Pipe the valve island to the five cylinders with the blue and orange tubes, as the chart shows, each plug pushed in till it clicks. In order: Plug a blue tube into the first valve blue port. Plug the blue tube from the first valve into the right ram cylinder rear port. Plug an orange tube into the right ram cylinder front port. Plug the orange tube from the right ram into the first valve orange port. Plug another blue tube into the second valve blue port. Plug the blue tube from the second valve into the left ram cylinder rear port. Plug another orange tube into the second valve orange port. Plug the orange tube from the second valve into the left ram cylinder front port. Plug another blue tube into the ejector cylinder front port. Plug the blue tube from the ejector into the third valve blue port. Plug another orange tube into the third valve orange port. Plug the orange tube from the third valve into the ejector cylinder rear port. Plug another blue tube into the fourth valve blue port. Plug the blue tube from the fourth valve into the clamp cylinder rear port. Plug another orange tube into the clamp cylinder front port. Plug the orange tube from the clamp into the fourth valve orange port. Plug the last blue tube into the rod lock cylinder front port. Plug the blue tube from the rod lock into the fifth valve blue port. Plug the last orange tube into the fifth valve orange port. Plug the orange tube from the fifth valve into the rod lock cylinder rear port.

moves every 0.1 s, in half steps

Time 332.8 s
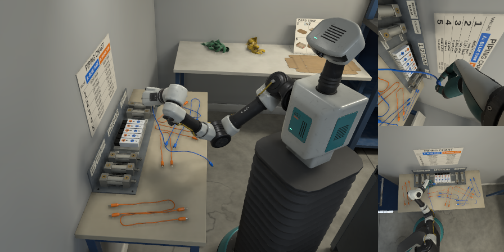C538 R465678516497566575400498498002t515535624i516558625m507546562r490543556l478542551e540703495

R438556525424496504500
R446550524424496504500
R452544521426498506500
R452542521426498506500
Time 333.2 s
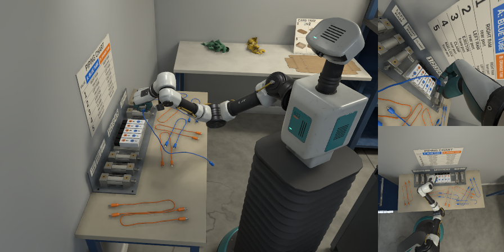C538 R453691519494594535400494498002t515535624i516558625m507546562r490543556l478542551e538697520

R450546522422496507500
R450552522418496507500
R450558522416498507500
R450564522416498507500
